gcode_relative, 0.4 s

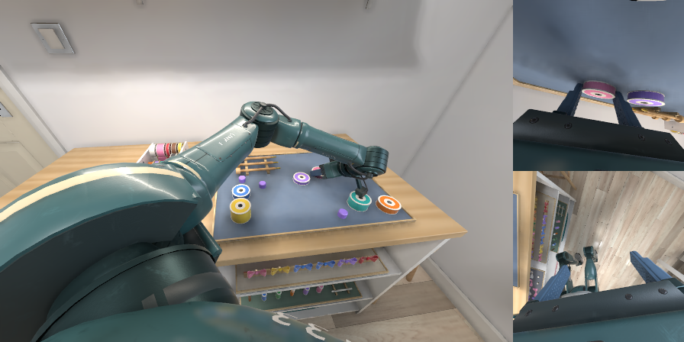R 379 -295 1107, 0 0 -100, 0 -100 0, 110. L 594 285 806, 27 69 -67, -93 36 -1, 56. Base. Head 49 37. Camera 87 65 1185, 53 60 -60, 75 -66 0

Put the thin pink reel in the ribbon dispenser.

T2 G91 G1 X-29.6 Y31.4 Z45.2 A-7.6 B2.9 C6.9 S46.4
